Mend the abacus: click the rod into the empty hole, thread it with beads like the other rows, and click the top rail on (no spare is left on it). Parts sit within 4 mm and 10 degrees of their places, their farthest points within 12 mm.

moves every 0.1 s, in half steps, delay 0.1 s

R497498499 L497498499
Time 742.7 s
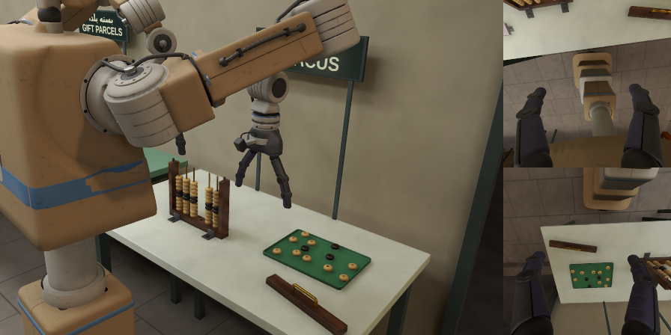C521 R509595469500600500428500570126t500426646i500574647e527504422 L449578501500600500571500430126t500575646i500426647e408488532

R497502499e505520502 L497504499e504514505
R496516500e514556503 L496518500e507540514
R496534500e518586504 L496534500e511564519
R497548499e517598505 L498546501e513576519
R497550499e510584505 L498550501e514578516
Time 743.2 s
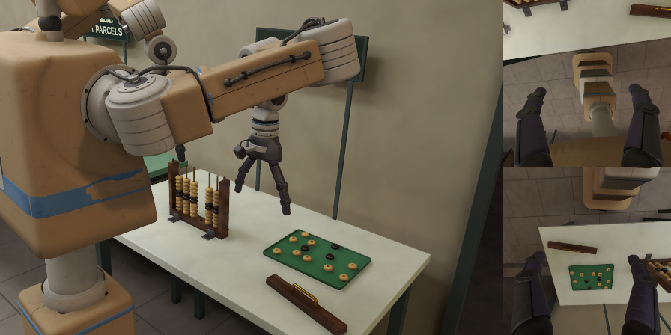C521 R509601469499600500428500570126t500426646i500574647e530519422 L449585501500600500571500430126t500575646i500426647e410499535

R497546499e504562505 L497546499e513574512
R496532500e499542503 L495534498e508564510
R497514499e498522501 Le505546507
hold
L497498499
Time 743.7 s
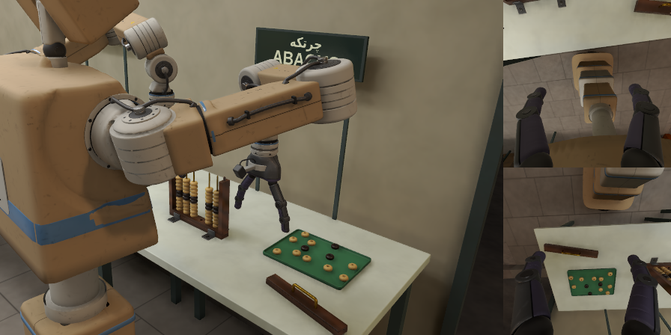C521 R510609469500600500428500570126t500426646i500574647e531529422 L449592501500600500571500430126t500575646i500426647e412512538

hold
hold
hold
R496498500 B504504502
B512511506
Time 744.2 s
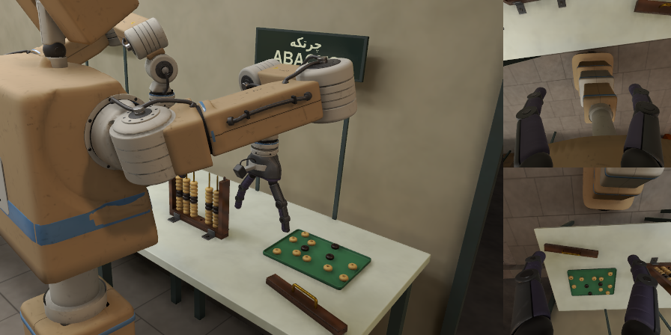C521 R510609469500600500428500570126t500426646i500574647e531528423 L449592501500600500572500430126t500575646i500426647e412512538

B521520510
B529528514
B534534517
B536536518
B536535517
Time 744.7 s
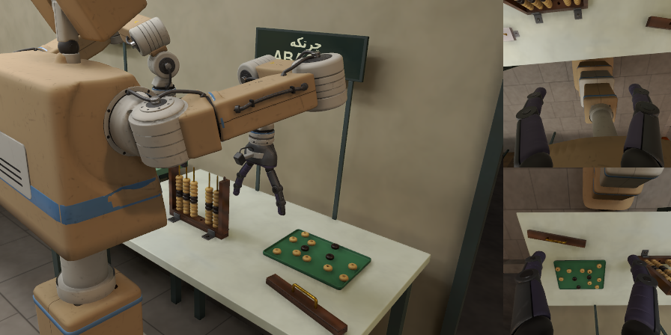C521 R508609496500600500425500566126t500426646i500574647e531528451 L446593524500600500575500434126t500575646i500426647e407512559

B530529515
B524523512
B515515508
hold
hold
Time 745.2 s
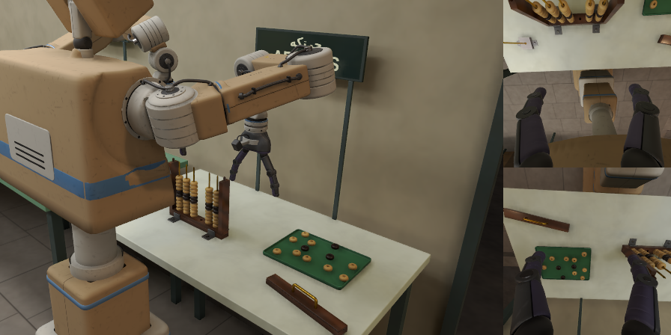C521 R505609514500600499422500563126t500426646i500574647e531528469 L442593540500600500577500437126t500575646i500426647e403512573

hold
hold
hold
hold
hold
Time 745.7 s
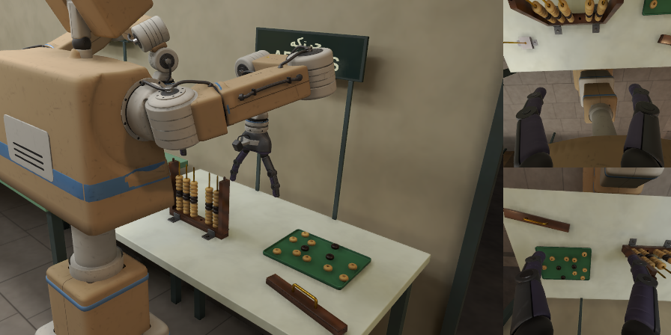C521 R506609513500600500423500563126t500426646i500574647e531528469 L443593539500600500577500437126t500575646i500426647e403512573

hold
hold
hold
R502496495 L489500510t500497500i500504500e488494507
R507496491e503492490 L479504525500498500500t500488500i500512500e473486512
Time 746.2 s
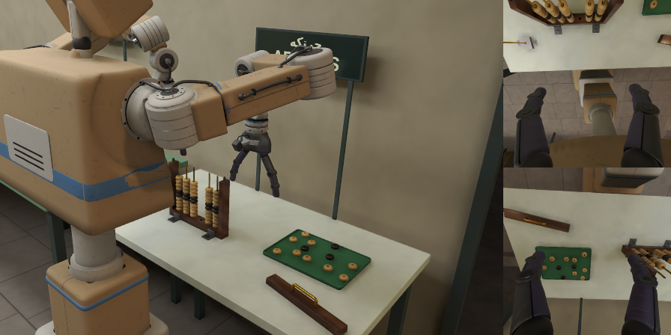C521 R506609512500600500423500563126t500426646i500574647e531528468 L442593540500600500577500437126t500574646i500427647e402512573

R510496488e503486486 L472506538500494500500t500488500i500512500e459478517
R510494488e503486486 L464508547500490500500t500490500i500511500e451476518
R510494488e503488486 L458510554500488500500t500493500i500511500e447482524
R513494489e501488487 L456512559500486500500t500494500i500511500e445498531
R517496483e502484482 L453512564500482500500t500495500i500511500e446510537
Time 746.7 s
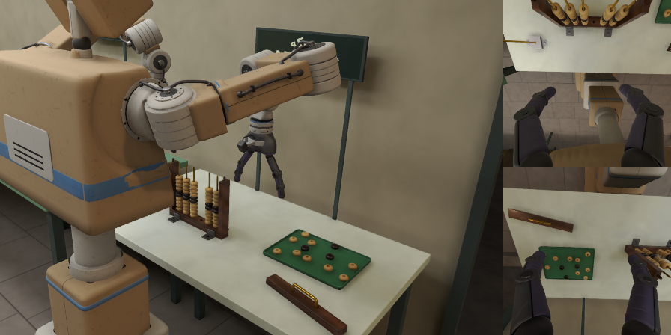C521 R509608510500600500423500563126t500426646i500574647e532525464 L434595552500600500582500443095t500558646i500446647e389507579

R522494479e504480475 L451514565500480500500t500494500i500511500e444516538
R525492476e503478473 L453514564500480500500t500493500i500511500
R525494476e501478474 L453514564502482499500t500492500i500511500
R527494475e501480474 L453512564502480499500t500492500i500512500
R527492475e503488473 L453512564500480500500t500492500i500505500
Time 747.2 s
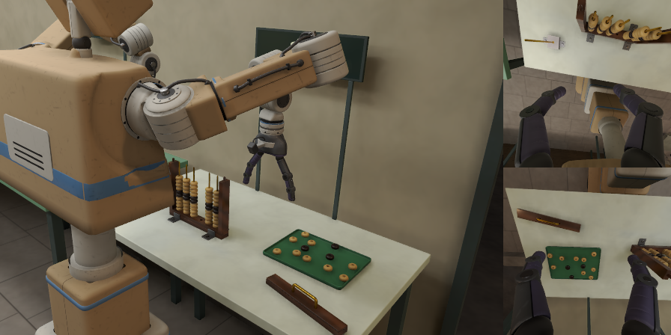C521 R516607504499600500423500563126t500426646i500574647e533519456 L422600570501600500591499459069t500547646i500462647e374511587

R528492477 L453512564501480502500t500492500i500505500
R526494478 L453514564503480501500t500492500
R525494476 L453514564502480499500t500499500
R525494476 L455514563500482500500t500494499i500513498
R525494476 L456518559501482502500i500501500
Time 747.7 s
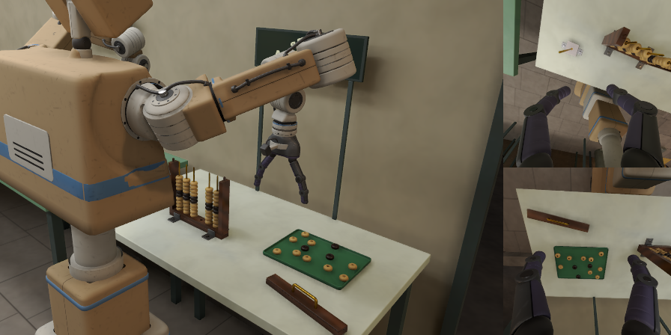C521 R523606498499600500423500563126t500426646i500574647e534519448 L411604587500600499597499475054t500539646i500468647e359517592

R524494478e499492481 L462526553503484501500t500495500i500499500
R521494482e497486486 L468534546502486499500
R514494486e495488493 L472538538502490499500
R510494488e498494494 L478538527
R508496488 L484540519502496499500
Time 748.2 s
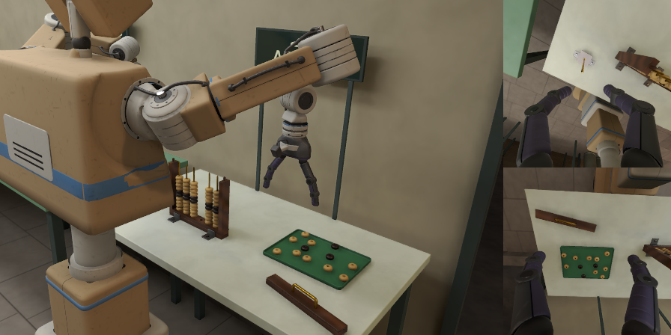C521 R528605494499600500423500563126t500426646i500574647e534517444 L403613598500600499599500486050t500534646i500468647e353524594

R509496490 L491534510
R509496490 L495526504
R505496492 L497514499
R502498495
hold
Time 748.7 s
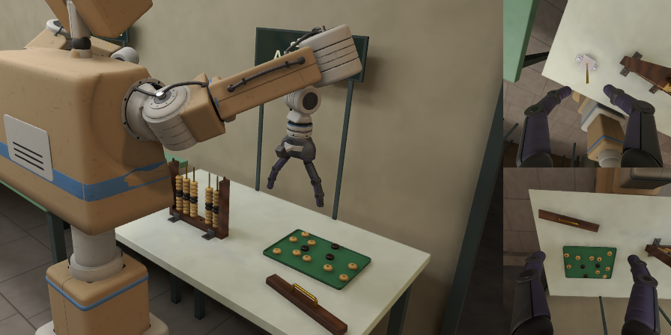C521 R531605493500600500423500563126t500426646i500574647e535517442 L402619600500600500599500487050t500534646i500467647e352527595

hold
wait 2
R497496497 L499496498
R497494497 L499494496
hold
hold
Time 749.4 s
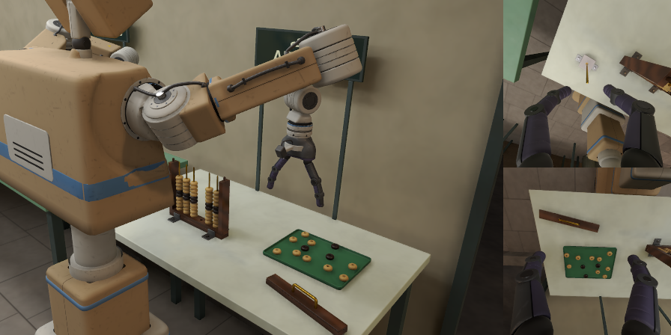C521 R530605493500600500423500563126t500426646i500574647e534517442 L402619600501600500599499487050t500534646i500467647e352527595

hold
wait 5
L499516498t500495500i500505500
L500540500t500488500i500512500
L500568500t500487500i500512500e522532509
L500586500t500497500i500502500e528552511
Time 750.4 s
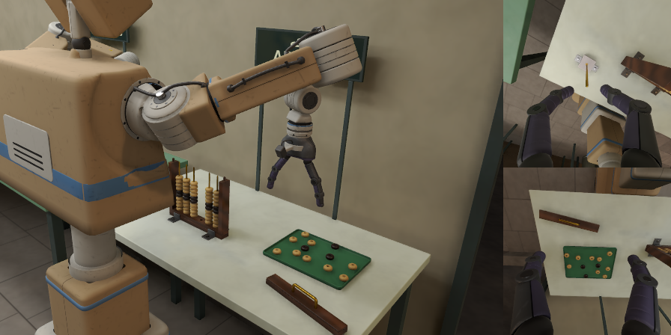C521 R530605493500600500423500563126t500426646i500574647e534517442 L402627600500600500599500487031t500524646i500476647e354531596

L499592498500502500500t500492498i500512497e521566511
L497590499t500496500i500504500
L497570499t500491498i500512497
L497544499t500500501i500500501
L499520496e505520502
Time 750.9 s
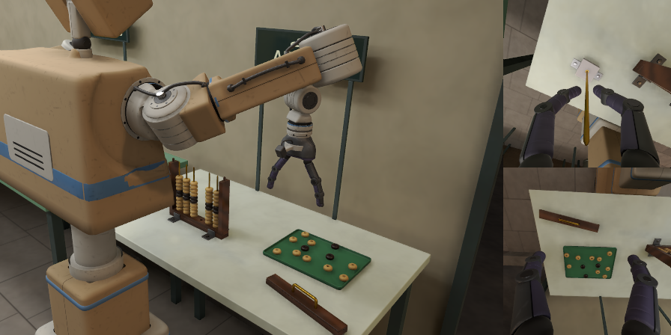C521 R530605493500600500423500563126t500426646i500574647e534517442 L402647600500600499599500486013t500516645i500486645e359544598

Le501514502
Lt500501500i500498501
hold
L498498501t500494500i500505500
L498500501t500495500
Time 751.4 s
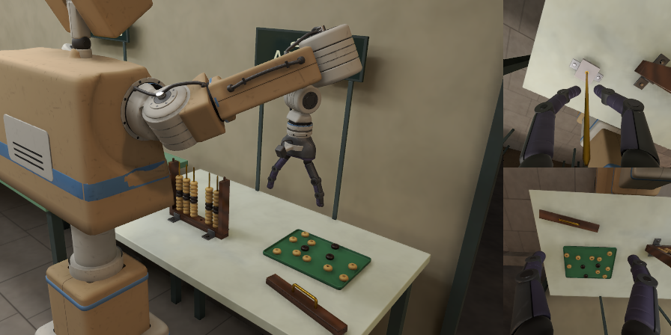C521 R530605493500600500423500563126t500426646i500574647e534517442 L402648600500600500599500486018t500518646i500483647e358546598

L498502501t500495500i500505500
L499502498t500495500i500505500
Lt500495500i500505500
Lt500495500i500505500
Lt500495500i500505500
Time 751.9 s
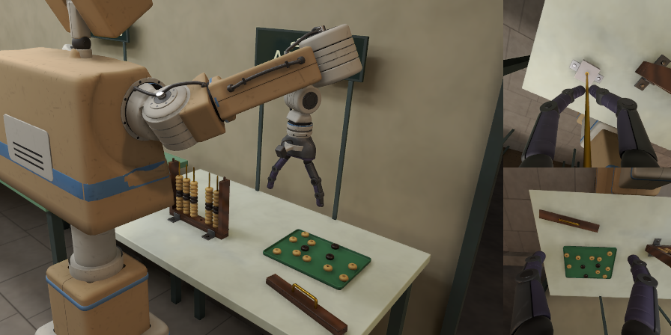C521 R530605493500600500423500563126t500426646i500574647e534517442 L402649600500600500599500486002t500509647i500490647e358546598

Lt500498499i500503499
Lt500495497i500508496
Lt500495497i500509495
L499496498t500493497i500509496
L499484498
L499470498
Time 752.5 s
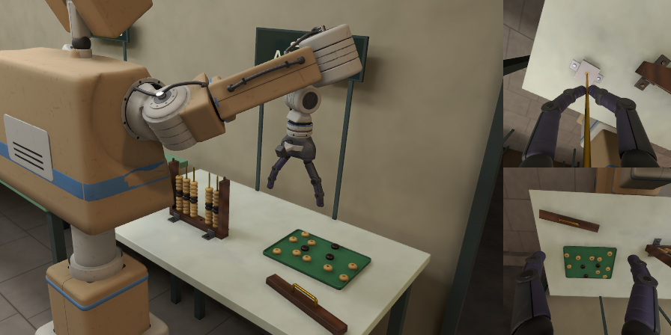C521 R530605493500600500423500563126t500426646i500574647e534517442 L402649600500600500599500486000t500509646i500492646e358546598

L497462499
L499460498500498500500
L506456493
L514456486501494502500
L527468475501490502500
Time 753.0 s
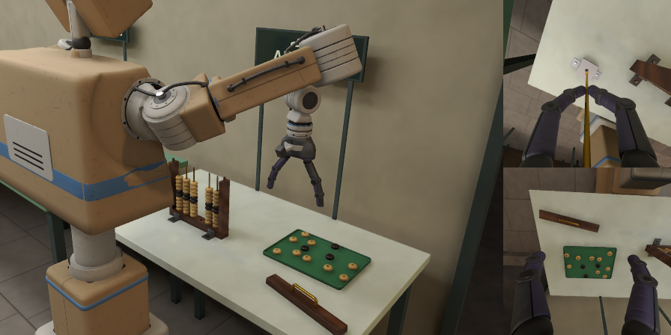C521 R530605493500600500423500563126t500426646i500574647e534517442 L403638599500600500599500488000t500508646i500491647e357540598

L542482463500484500500
L562494447500476500500
L574500436500468500500
L582502429500464500500
L585502430499464498500e595506480
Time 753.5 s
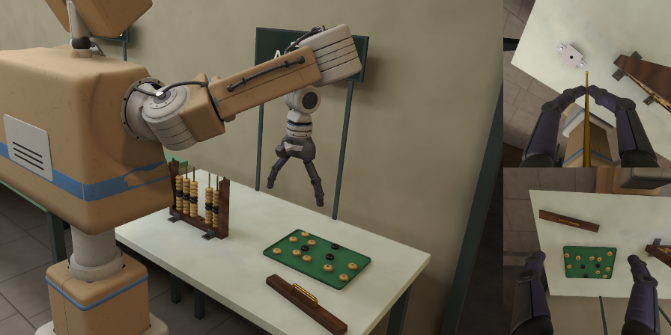C521 R530605493500600500423500563126t500426646i500574647e534517442 L417637588500600500600500508000t500508646i500491647e374542596

L585504430499464498500e595512473
L583502431500464500500e596514465
L574502434500470500500
L566500443499476498500
L550500456499486498500
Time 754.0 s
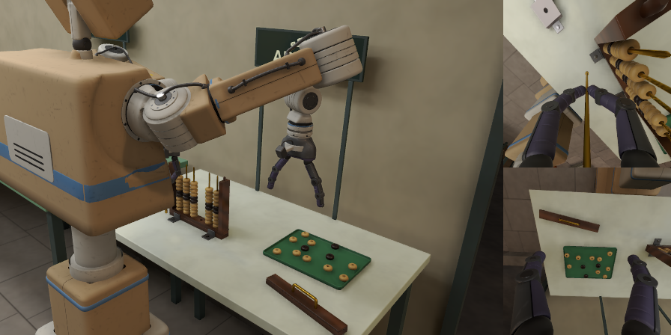C521 R531605493500600500423500563126t500426646i500574647e534517442 L439638570499600500593501537000t500508646i500491647e397545588

L530500472
L512498487
hold
hold
hold
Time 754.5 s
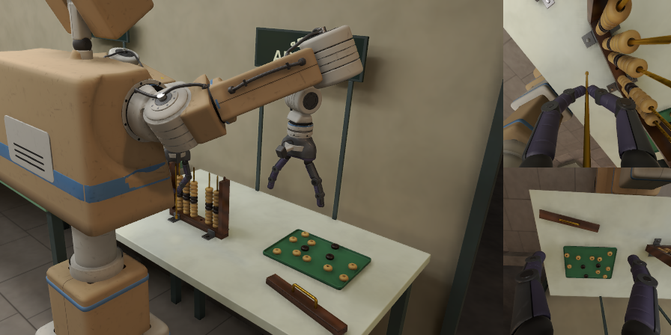C521 R531605493500600500423500563126t500426646i500574647e534517442 L445638565500600500591500540000t500508646i500491647e401545585

L497498499
hold
L496498501
hold
hold
L496498500
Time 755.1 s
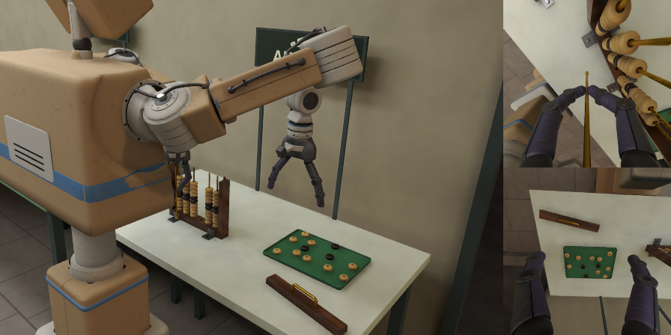C521 R531605492499600500423500563126t500426646i500574647e534517442 L445638566500600500592500540000t500508646i500491647e401545585

hold
L505498502
L519498510
L533500515
L544500520
L549500522502498499500
